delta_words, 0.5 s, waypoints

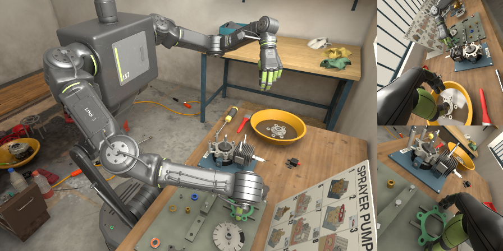R 156 627 441, -1 100 -1, 49 1 87, 89, tips 14 -5 125, 24 99 126, 6 99 125, -10 40 66, -22 39 60. L 282 444 851, 1 100 -2, 0 2 100, 26, tips 15 -26 124, 23 -67 125, 6 -67 125, -10 -40 66, -21 -39 60. Base. Camera 1476, -1 60 80, 100 2 0

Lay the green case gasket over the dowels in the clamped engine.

R down 4 tipaway 0 close 2t500502500i500498500m500497500r500500500l500500500 L right 0 open 1t500501501i500500500m500498500r500500499l500500500 B500500500
